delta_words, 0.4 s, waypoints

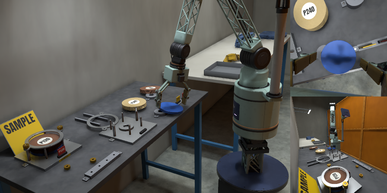R 109 733 1704, -18 98 0, 84 15 52, 176. Base. Camera 1619, -2 36 93, 100 6 0

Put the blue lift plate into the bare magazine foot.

R left 1 down 6 tipaway 0 B500500500
